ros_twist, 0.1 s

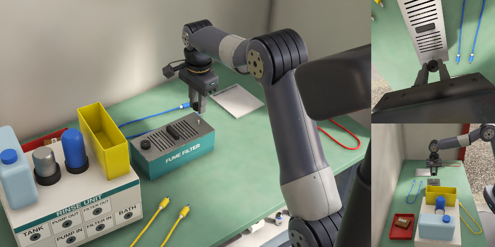R 577 -136 145, -1 0 -100, 100 -5 -1, 26. Base. Camera -229 624 1037, 57 -50 -65, -67 -75 0

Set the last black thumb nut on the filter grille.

twist: {linear: {x: -0.004, y: -0.006, z: -0.054}, angular: {x: 0.00, y: 0.00, z: 0.00}}
gripper: {position: 0.000}
cmd_vel: {linear: {x: 0.000, y: 0.000}, angular: {z: 0.00}}
